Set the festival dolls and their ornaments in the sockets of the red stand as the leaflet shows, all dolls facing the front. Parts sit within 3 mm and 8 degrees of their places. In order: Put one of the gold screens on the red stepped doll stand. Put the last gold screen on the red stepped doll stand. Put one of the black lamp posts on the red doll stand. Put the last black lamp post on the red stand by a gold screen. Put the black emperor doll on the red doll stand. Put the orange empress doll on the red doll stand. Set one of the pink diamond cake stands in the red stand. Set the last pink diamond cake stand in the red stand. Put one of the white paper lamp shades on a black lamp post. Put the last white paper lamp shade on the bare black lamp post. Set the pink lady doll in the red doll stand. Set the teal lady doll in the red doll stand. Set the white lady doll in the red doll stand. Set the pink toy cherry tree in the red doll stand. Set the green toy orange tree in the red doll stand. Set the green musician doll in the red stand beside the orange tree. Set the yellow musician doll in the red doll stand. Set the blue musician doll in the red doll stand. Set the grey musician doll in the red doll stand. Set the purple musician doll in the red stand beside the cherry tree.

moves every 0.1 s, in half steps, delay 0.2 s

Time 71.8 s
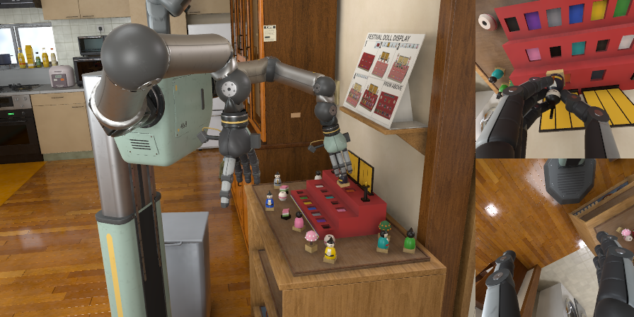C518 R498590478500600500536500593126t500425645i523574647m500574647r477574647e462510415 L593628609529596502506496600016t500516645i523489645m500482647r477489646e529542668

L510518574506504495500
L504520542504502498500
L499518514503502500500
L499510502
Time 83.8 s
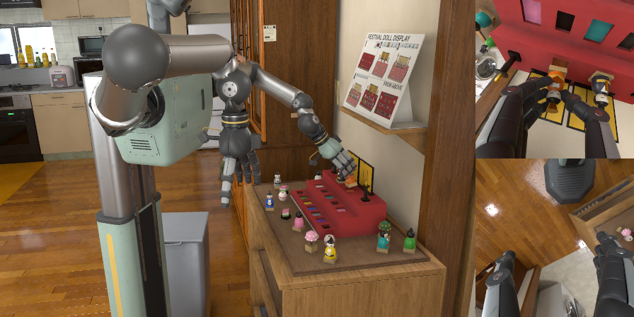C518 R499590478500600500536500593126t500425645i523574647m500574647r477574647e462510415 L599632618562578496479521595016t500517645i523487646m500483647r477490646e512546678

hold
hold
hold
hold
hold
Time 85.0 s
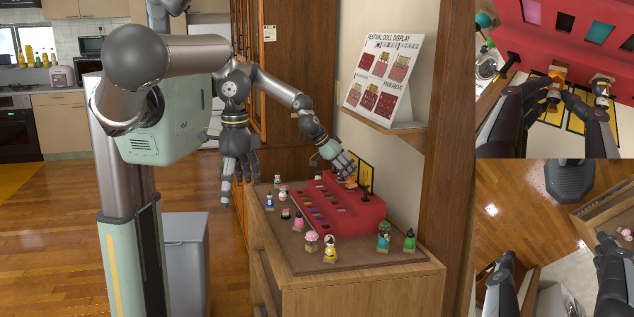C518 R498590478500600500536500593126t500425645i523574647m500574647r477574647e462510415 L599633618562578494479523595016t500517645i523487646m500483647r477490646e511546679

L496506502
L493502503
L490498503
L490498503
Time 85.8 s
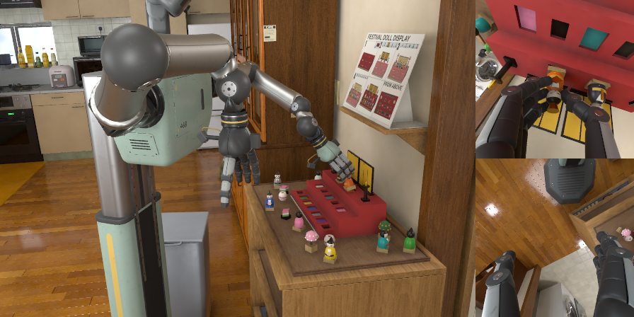C518 R498590478500600500536500593126t500425645i523574647m500574647r477574647e462510415 L598635619561579494479524595016t500517645i523487646m500483647r477490646e511546679

L507500493511500513500
L506500495511500513500
L505500494509500511500
L505500494507498510500
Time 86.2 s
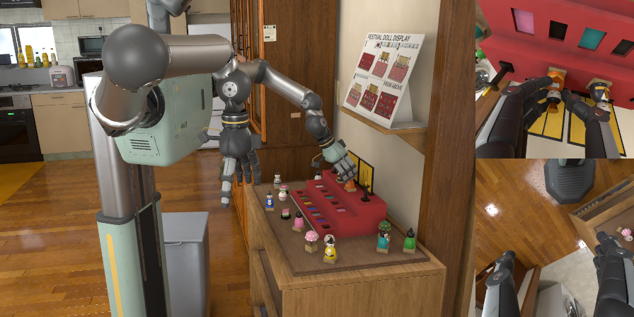C518 R499590478500600500536500593126t500425645i523574647m500574647r477574647e462510415 L600637618551586500477513597016t500517645i523487646m500483647r477490646e522543673

hold
L498500499502500501500
hold
hold
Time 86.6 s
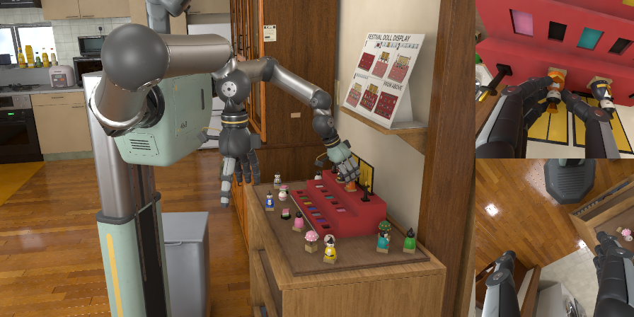C518 R498590478500600500536500593126t500425645i523574647m500574647r477574647e462510415 L601637617545589505476506597016t500517645i523487646m500483647r477490646e529541668

L497498500t500497499m500506498
Lt500499500m500501500
L500496500t500501500m500499500
Li500499500r500499500
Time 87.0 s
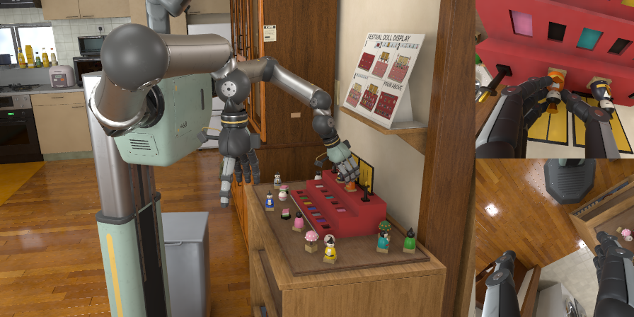C518 R498590478500600500536500593126t500425645i523574647m500574647r477574647e462510415 L601637617545589505476506597016t500517645i523487646m500483647r477490646e529541668

Lt500501500i500498500m500499500r500498500
L496496499t500501500
L494484498t500504500i500496500m500497500r500495500
L491470499500502500500t500507499i500493500m500495499r500490500
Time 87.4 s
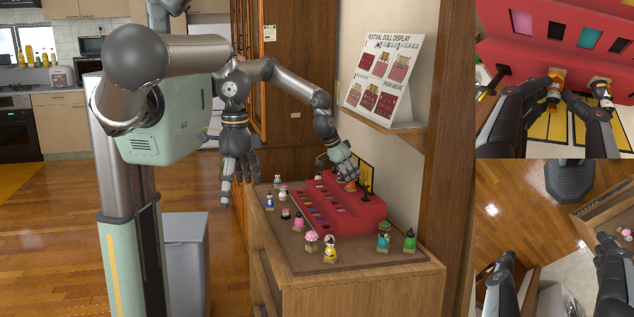C518 R498590478500600500536500593126t500425645i523574647m500574647r477574647e462510415 L601637617545589505476506597019t500518645i523486646m500481648r477490646e528541668

L477462498505512504500t500506500i500493501m500496499r500490501
L461462499509526509500t500503500m500498499
L444476502513544512500i500497501
L433496504515558516500t500501500i500497500m500499500r500497500
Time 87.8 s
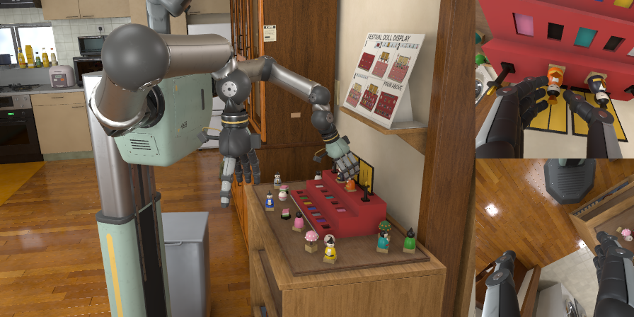C518 R498590478500600500536500593126t500425645i523574647m500574647r477574647e462510415 L599632617544590505480505598028t500524645i523480646m500477647r477481646e526541670

L429510506517566517500t500503500i500496500m500498500r500496500
L429520506514568518500i500497500
L429528506513570517500t500502500
L433530504511570515500
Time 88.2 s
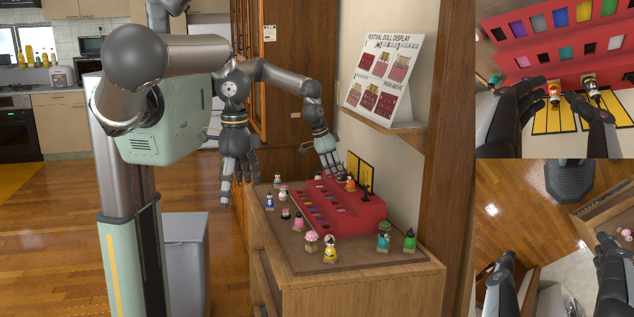C518 R498590478500600500536500593126t500425645i523574647m500574647r477574647e462510415 L586630618535594499521493598031t500525645i523476646m500476647r477477647e518543675

L433532504508570513500
L433534504506570512500
L432538505505570511500
L435540505500570510500
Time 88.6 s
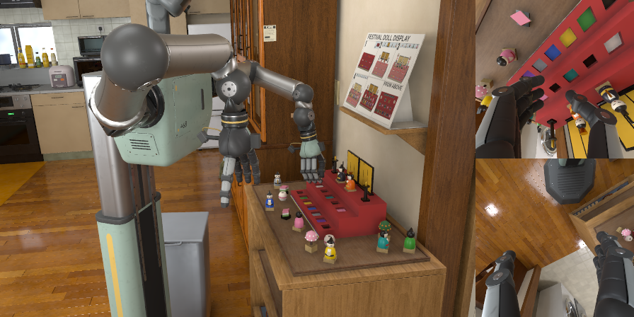C518 R498590478500600500536500593126t500425645i523574647m500574647r477574647e462510415 L571637619521597492568491573034t500527645i523475647m500475647r477475647e511545679

L436544506497570508500
L438546504495568506500
L440548504495564506500
L446546503495558504500
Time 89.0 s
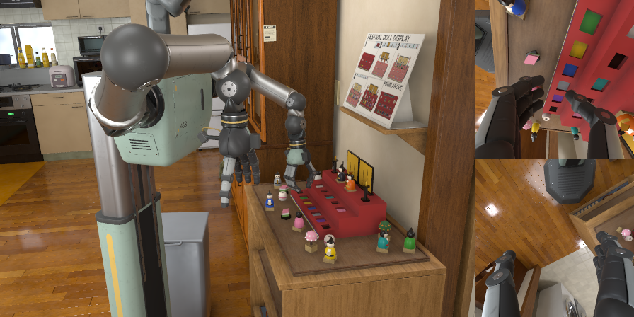C518 R498590478500600500536500593126t500425645i523574647m500574647r477574647e462510415 L556647620508599485596496527034t500527645i523475647m500475647r477475647e505547681

L457544501493546503500
L467540501494532501500
L483530500497518500500
L491520499500508500500
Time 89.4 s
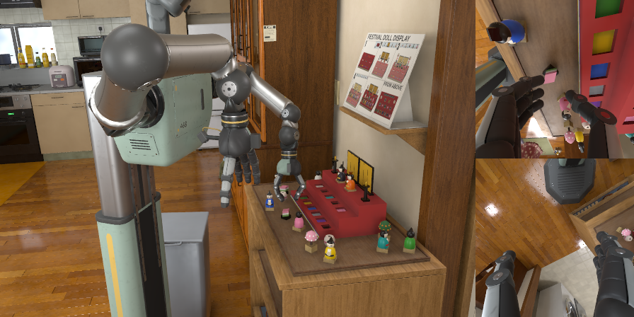C518 R498590478500600500536500593126t500425645i523574647m500574647r477574647e462510415 L545658621497598480599500485034t500527645i523475647m500475647r477475647e505547681

L496510499
L497502500500500500500
hold
hold
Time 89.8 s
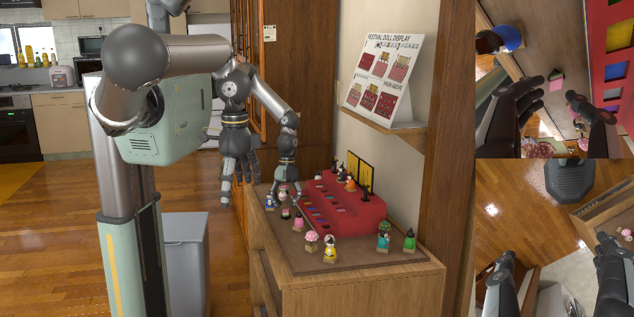C518 R498590478500600500536500593126t500425645i523574647m500574647r477574647e462510415 L542663621495598480597500476034t500527645i523475647m500475647r477475647e507547680

hold
L501510498
L503522500501500498500t500498500i500502500m500502500r500502500
L502526501t500495500i500505500m500506500r500505500
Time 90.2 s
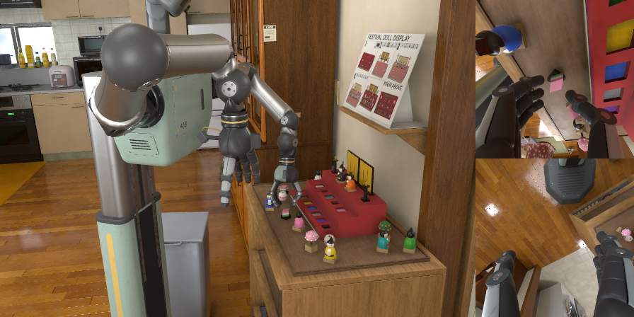C518 R498590478500600500536500593126t500425645i523574647m500574647r477574647e462510415 L542663621495598479597500476034t500527645i523475647m500475647r477475647e507547680

L502524501t500491500i500508500m500509500r500509500
L498514499t500489500i500510500m500511500r500511500
L497506498t500499500i500501500m500501500r500501500
Lt500496498i500501499m500502499r500501499
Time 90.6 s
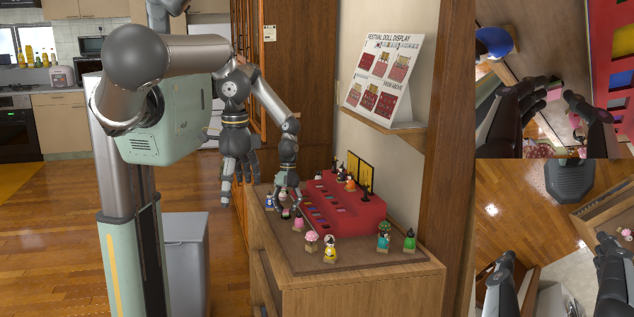C518 R498590478500600500536500593126t500425645i523574647m500574647r477574647e462510415 L543669621495598480597500476022t500521645i523481647m500481647r477481647e511548679

Lt500494498i500501499m500504498r500502499
Lt500494498
Li500502499m500505498r500503499
Li500502500r500503499
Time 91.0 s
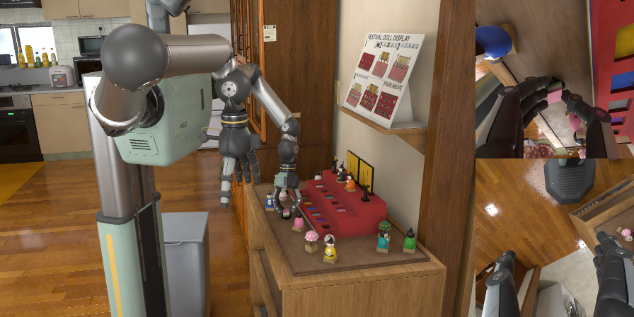C518 R498590478500600500536500593126t500425645i523574647m500574647r477574647e462510415 L543670621495598480597500476018t500518644i523483646m500482647r477483646e512548678

Lm500506498
hold
hold
L499482502
L505464504501496498500
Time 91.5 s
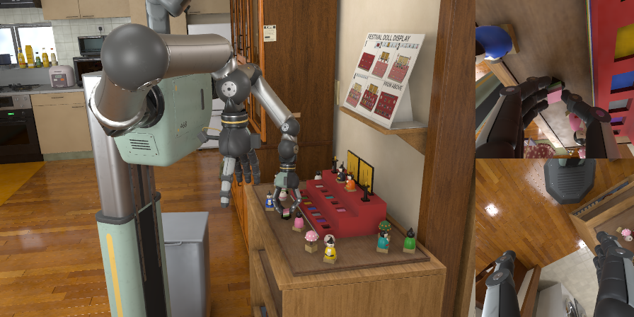C518 R498590478500600500536500593126t500425645i523574647m500574647r477574647e462510415 L543670621495598480597500476018t500518644i523485646m500482647r477483646e512548678

L524448515504482498500
L543438526506470495500
L560436536507458493500
L570442540509452491500
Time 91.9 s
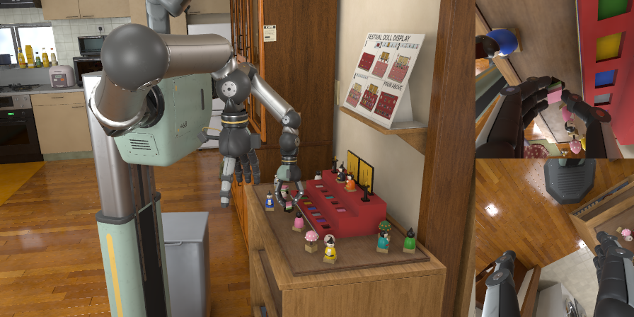C518 R498590478500600500536500593126t500425645i523574647m500574647r477574647e462510415 L547661623498598481599499485018t500518644i523485646m500482647r477483646e508547680

L576448542509448491500
L578456542507446490500
L578464539505448486500
L575474537502452487500
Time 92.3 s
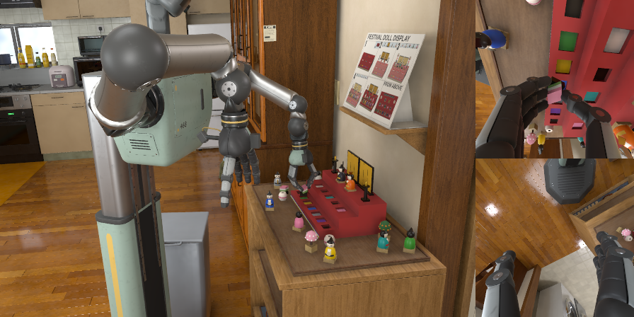C518 R498590478500600500536500593126t500425645i523574647m500574647r477574647e462510415 L563649633510599489597492522018t500518644i523486646m500482647r477483646e503546682

L563490528501462488500
L549504521501472491500
L529514511502484494500
L510516503
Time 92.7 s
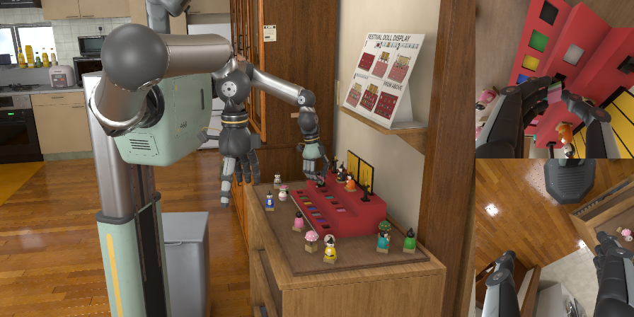C518 R498590478500600500536500593126t500425645i523574647m500574647r477574647e462510415 L579645640522598495584484552018t500518644i523486646m500482647r477484646e506546681

L502508501
L498500499500500500500
L497498498
hold
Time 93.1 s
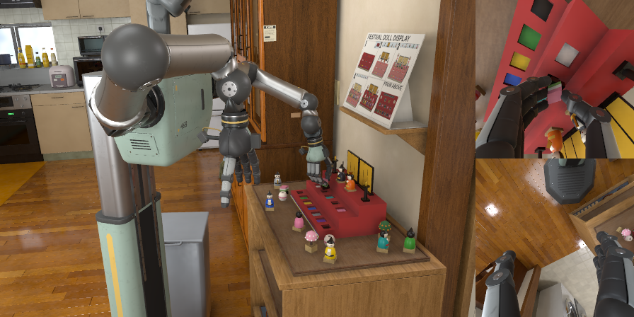C518 R498590478500600500536500593126t500425645i523574647m500574647r477574647e462510415 L583648641523597497581482556018t500518644i523486646m500482647r477484646e509546680

hold
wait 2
L497500498501500498500
L495504496
L495506494501500498500
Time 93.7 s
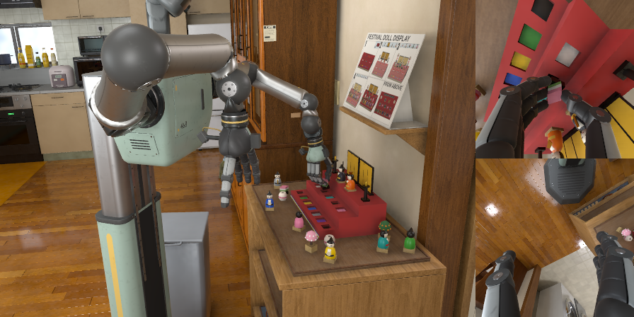C518 R498590478500600500536500593126t500425645i523574647m500574647r477574647e462510415 L583648641523597497581482556018t500518644i523486646m500482647r477484646e509546680

L496508495
L497508498501500498500
L497504498
L495500494
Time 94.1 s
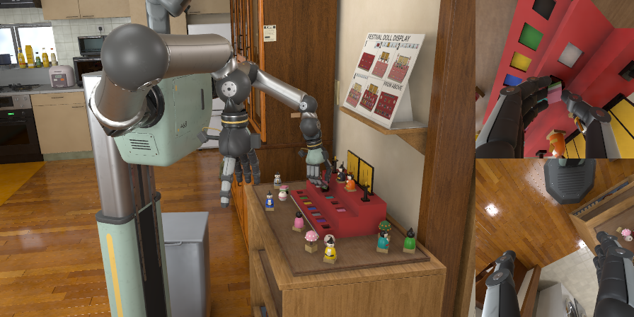C518 R498590478500600500536500593126t500425645i523574647m500574647r477574647e462510415 L582650640524597498581481556018t500518644i523486646m500482647r477484646e510546679

L493498493
L494498495
L496500499496500502500
L499502502494500505500
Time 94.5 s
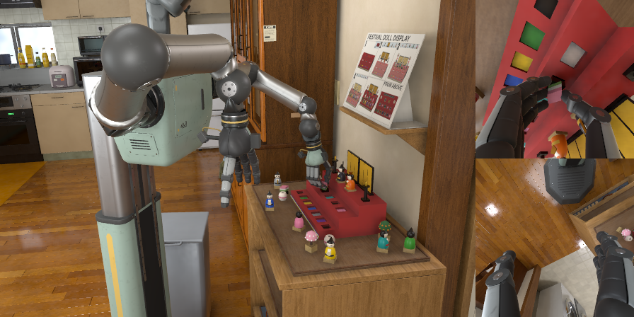C518 R498590478500600500536500593126t500425645i523574647m500574647r477574647e462510415 L582651640525597498581481556018t500518644i523486646m500482647r477483646e510546679

L500502503494500505500
L500502503494500505500
L500504503494500505500
L499504502495500504500
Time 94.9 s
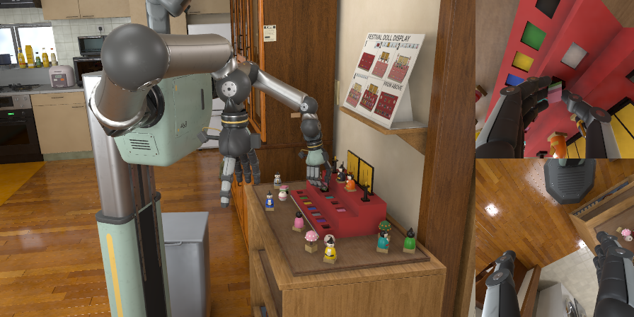C518 R498590478500600500536500593126t500425645i523574647m500574647r477574647e462510415 L582652640521597494581486557018t500518644i523486646m500483647r477484646e510546679

hold
hold
Lt500496499m500504499
L498496499t500499500m500501500r500501500
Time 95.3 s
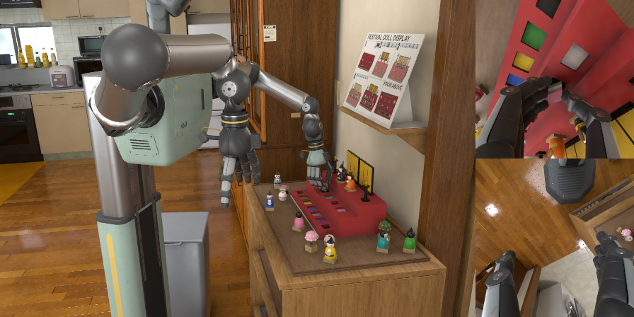C518 R498590478500600500536500593126t500425645i523574647m500574647r477574647e462510415 L582653640519598491581489557018t500519644i523486646m500483646r477484646e511546679

Lt500501500m500499500r500499500
Li500499500
Lt500501500i500498500m500499500r500499500
L497496500t500501500m500499500r500498500
L493486503t500502500i500497500m500498500r500498500
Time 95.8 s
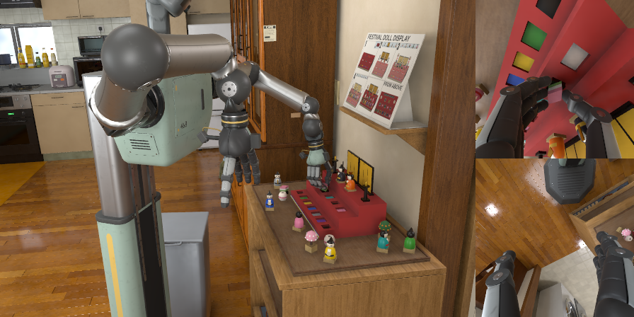C518 R498590478500600500536500593126t500425645i523574647m500574647r477574647e462510415 L582652640519598491581489557021t500520645i523485646m500481647r477483646e511546679

L487474511500496500500i500498500
L468474534498482503500
L445480559498468506500i500498500r500499500
L431494576497460508500i500497501r500499500
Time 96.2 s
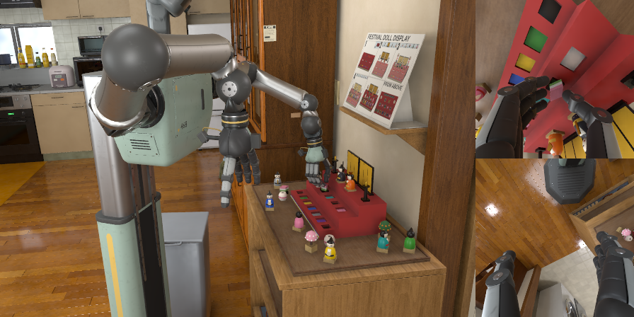C518 R498590478500600500536500593126t500425645i523574647m500574647r477574647e462510415 L580649642519598491580490560024t500522645i523482646m500480647r477481646e509546680

L426506585497458508500t500501500i500497501m500499500r500498500
L425516587497456508500t500505500i500494501m500495500r500494500
L426524585497456508500i500495500e439500510
L430532580499458509500i500496500e451502506
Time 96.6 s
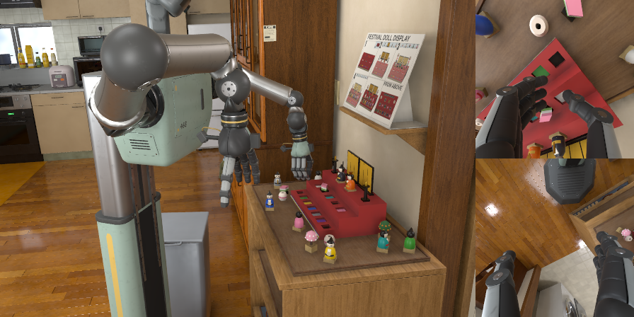C518 R498590478500600500536500593126t500425645i523574647m500574647r477574647e462510415 L567649658516599494562495578025t500522645i523480647m500479647r477480646e493545685

L435536576500460507500m500499500e460502503
L447538563501468506500
L460538545500476503500
L476532522500486503500
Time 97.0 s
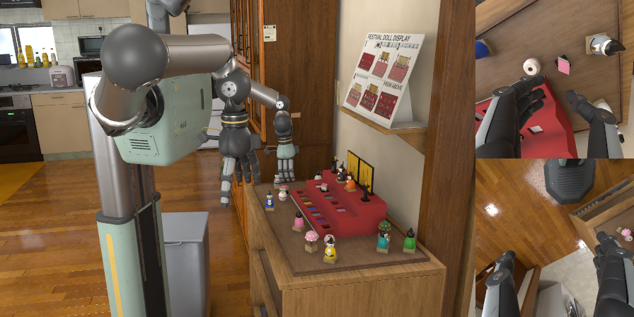C518 R498590478500600500536500593126t500425645i523574647m500574647r477574647e462510415 L552656676512599497534499594034t500526645i523475647m500475647r477475646e481545687

L489524509
hold
L497500500501500498500
hold
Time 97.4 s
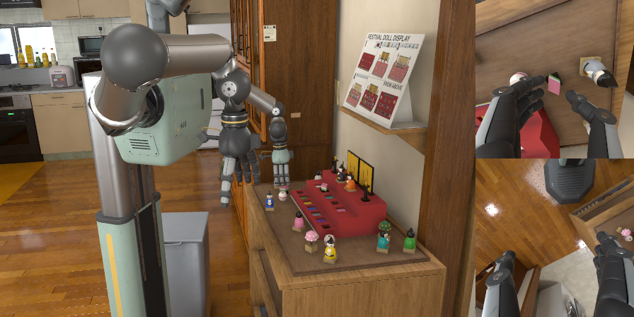C518 R498590478500600500536500593126t500425645i523574647m500574647r477574647e462510415 L547664683510600498522500598034t500527645i523475647m500475647r477475646e481545687

hold
L498498499
hold
hold
hold
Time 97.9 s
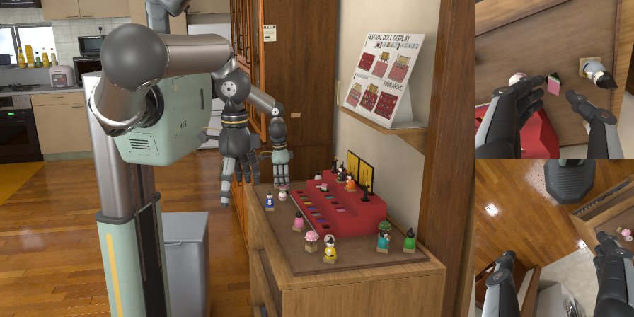C518 R498590478500600500536500593126t500425645i523574647m500574647r477574647e462510415 L547664683510599498522499598034t500527645i523475647m500475647r477475646e481545687

L500510497
L500522497498498499500t500498500i500502500m500502500r500501500
L498524499t500495500i500506500m500506500r500505500
L498520499500500500500t500491500i500509500m500509500r500508500
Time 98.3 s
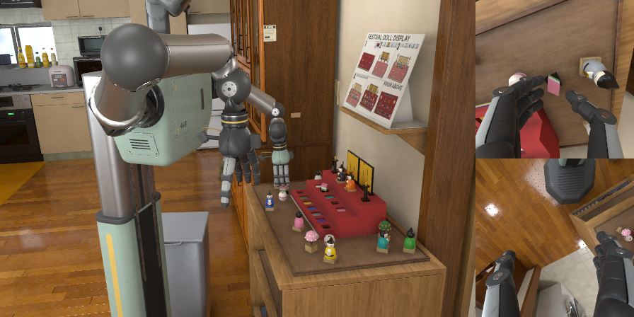C518 R498590478500600500536500593126t500425645i523574647m500574647r477574647e462510415 L547665683510599498522499598034t500527645i523475647m500475647r477475646e482545687

L498512499t500489500i500511500m500511500r500510500
L497504498t500493500i500506500m500506500r500510500
Lt500500499i500506500m500501500r500505500
Lt500498499i500502499m500503499r500499500
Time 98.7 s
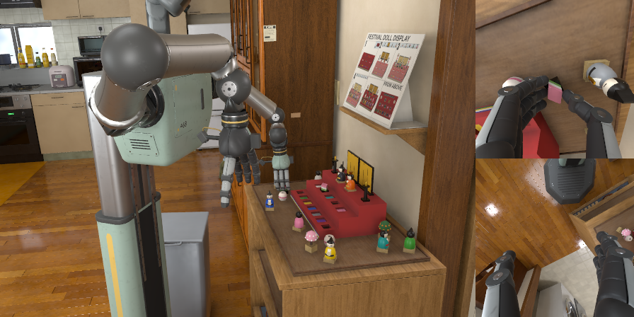C518 R498590478500600500536500593126t500425645i523574647m500574647r477574647e462510415 L547670683510599498521500598020t500520645i523483647m500482647r477482647e485546686

Lt500494498i500503498m500505498r500500499
Lt500490497i500503498m500506498r500501499
Lr500502499
Lt500492498i500504499
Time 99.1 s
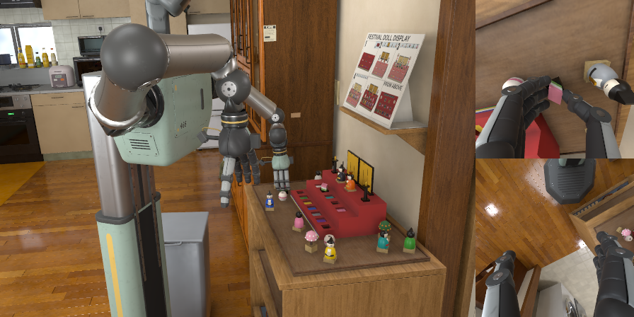C518 R498590478500600500536500593126t500425645i523574647m500574647r477574647e462510415 L547670682510599498521500598019t500519645i523485647m500483647r477485646e485546686

Lm500507498
hold
hold
L498484499e492504501
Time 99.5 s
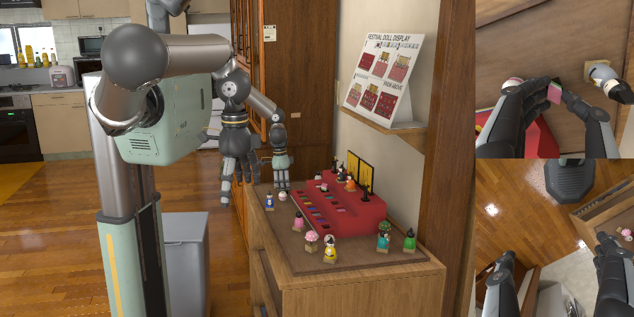C518 R498590478500600500536500593126t500425645i523574647m500574647r477574647e462510415 L547670682510599498521500598018t500518645i523485647m500482647r477487645e485546686

L502468494500504500500e479500502
L510456475500518500500
L520450458500532500500
L532448442500544497500
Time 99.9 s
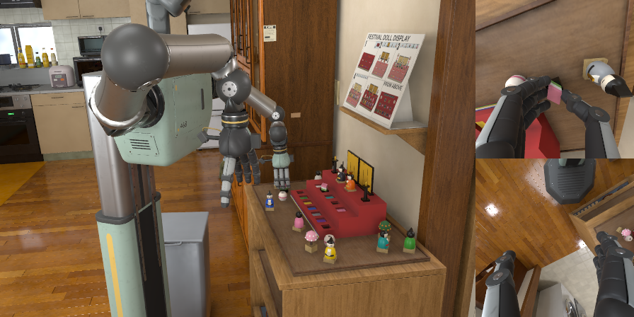C518 R498590478500600500536500593126t500425645i523574647m500574647r477574647e462510415 L548667682510599497523500597018t500518645i523485647m500482647r477487645e483546687

L539450429500552497500
L542456424500556497500
L543458423498558496500
L542460422498558496500
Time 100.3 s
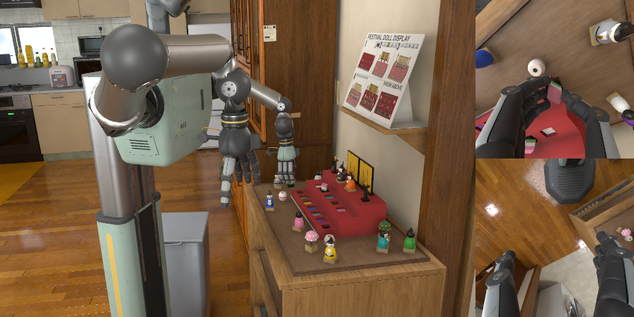C518 R498590478500600500536500593126t500425645i523574647m500574647r477574647e462510415 L554656670510599494552500586018t500518645i523485647m500482647r477487645e485544686

L542464422499558494500
L543466420500558493500
L543468420499558492500
L544472418499558492500
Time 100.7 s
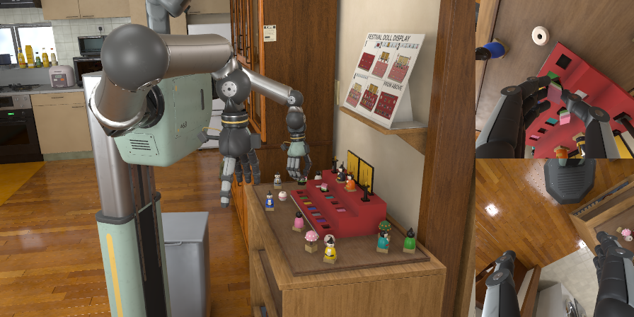C518 R498590478500600500536500593126t500425645i523574647m500574647r477574647e462510415 L564648653510599489584498555018t500518645i523485647m500482647r477487645e495544685

L544476418499558492500
L544480418499556492500
L544486418500556490500
L541496419498554489500
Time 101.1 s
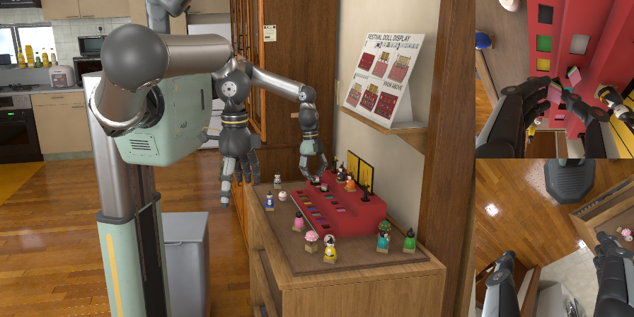C518 R498590478500600500536500593126t500425645i523574647m500574647r477574647e462510415 L574642635510598484599492513018t500518645i523485647m500482647r477487645e507545681

L538506424497546490500e565500465
L528522441500532493500
L521532461499518494500
L508534479500508497500
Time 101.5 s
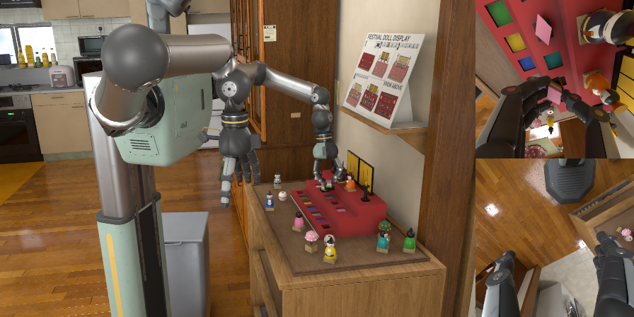C518 R498590478500600500536500593126t500425645i523574647m500574647r477574647e462510415 L583641617509597479595486473018t500518645i523485647m500482647r477487645e521546673

L501522491
hold
L497500500
hold
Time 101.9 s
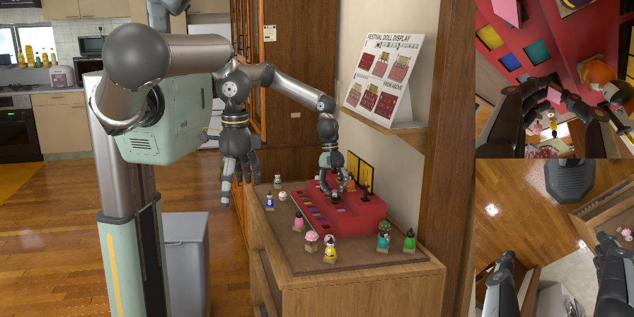C518 R499590478500600500536500593126t500425645i523574647m500574647r477574647e462510415 L587648611509597479592483465018t500518645i523485647m500482647r477487645e527547669

hold
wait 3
L498500499
L498504499
L498506499
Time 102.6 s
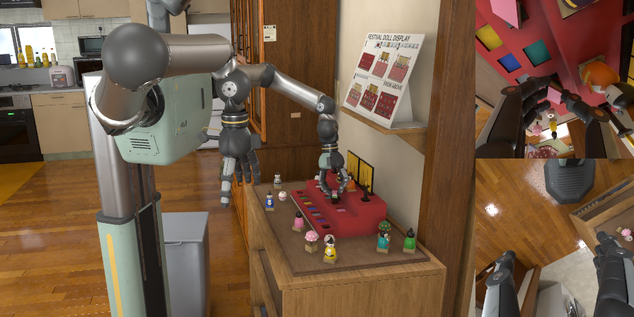C518 R498590478500600500536500593126t500425645i523574647m500574647r477574647e462510415 L587648611510597478592483465018t500518645i523485647m500482647r477487645e527547669

L498508499
L497508500
L494504501
L492498504
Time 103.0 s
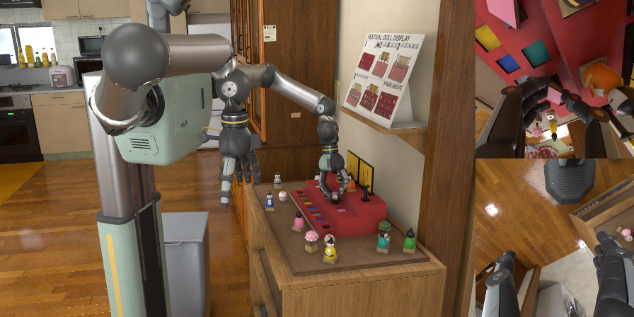C518 R498590478500600500536500593126t500425645i523574647m500574647r477574647e462510415 L587650611510597478592483465018t500518645i523485647m500482647r477487645e527548669

L492498504
L493498503
L496500499503498502500
L500502497505498506500
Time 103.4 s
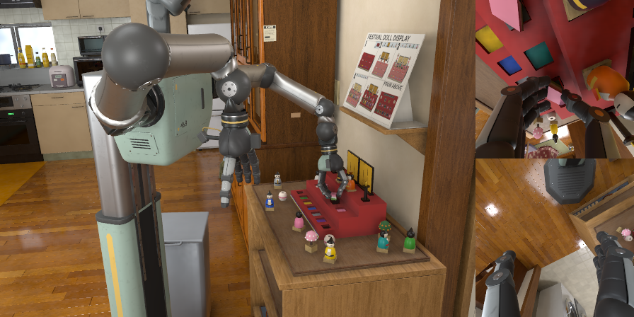C518 R498590478500600500536500593126t500425645i523574647m500574647r477574647e462510415 L586651612510597478592483465018t500518645i523485647m500482647r477487645e527548669

L502504497507500507500
L502504497507500507500
L501504496504500505500
L500502497502500504500
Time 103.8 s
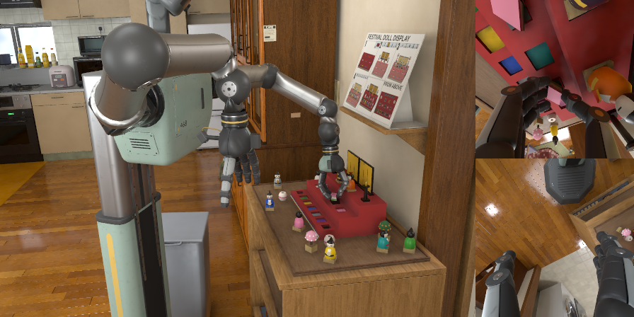C518 R498590478500600500536500593126t500425645i523574647m500574647r477574647e462510415 L586652612506598482593487466018t500518645i523485647m500482647r477487645e530548667

L498500499
hold
hold
Lt500495498i500502499m500505498
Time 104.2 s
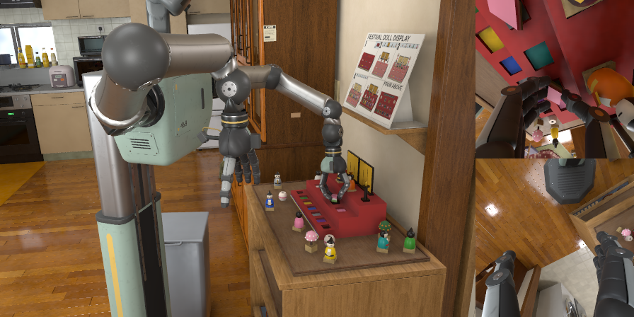C518 R498590478500600500536500593126t500425645i523574647m500574647r477574647e462510415 L587652611503599484593491465018t500518645i523485647m500482647r477487645e532549665

Lt500499500i500501500m500501500
Lt500501500i500499500m500499500r500499500
hold
Lt500501500i500499500m500499500r500498500
L497494500i500498500m500499500r500498500
